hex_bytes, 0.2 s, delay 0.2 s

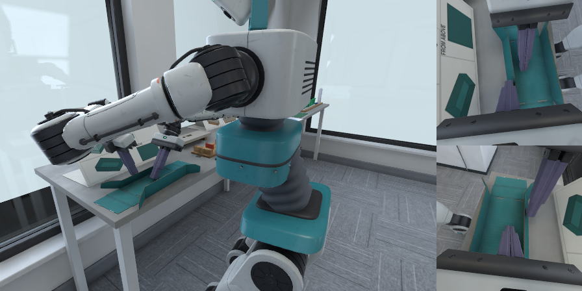R -244 397 808, -31 82 -48, -84 0 54, 0. L -316 369 789, 18 94 29, 86 -1 -51, 0. Base. Camera 415, 0 32 95, 100 0 0

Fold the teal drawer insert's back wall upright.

800800800800800800F5F7467107F28E17E077AFFF800800800
